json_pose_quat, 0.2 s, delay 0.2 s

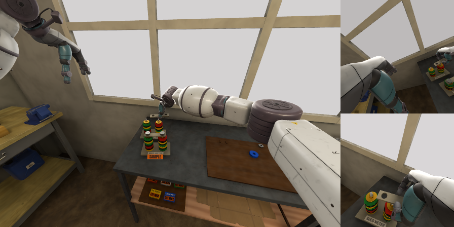R 911 160 189, -2 30 -95, 100 6 0, 12, tips 24 34 135, 27 77 136, 9 56 79. L 669 461 530, 0 0 -100, -99 -17 0, 119, tips 22 14 152, 30 -130 154, 6 -130 154. Base. Camera 172 9 662, 85 9 -52, 10 -99 0
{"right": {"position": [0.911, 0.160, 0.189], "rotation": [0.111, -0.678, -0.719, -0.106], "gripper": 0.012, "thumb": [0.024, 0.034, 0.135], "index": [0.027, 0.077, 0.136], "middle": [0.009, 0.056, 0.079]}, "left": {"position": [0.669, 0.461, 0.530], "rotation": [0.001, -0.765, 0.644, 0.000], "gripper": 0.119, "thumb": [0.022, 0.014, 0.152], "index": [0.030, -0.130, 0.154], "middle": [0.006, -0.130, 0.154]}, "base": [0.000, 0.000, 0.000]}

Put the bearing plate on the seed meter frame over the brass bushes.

{"right": {"position": [0.914, 0.216, 0.192], "rotation": [0.104, -0.678, -0.720, -0.104], "gripper": 0.000, "thumb": [0.027, 0.052, 0.126], "index": [0.030, 0.060, 0.127]}, "left": {"rotation": [0.001, -0.765, 0.644, -0.001]}}
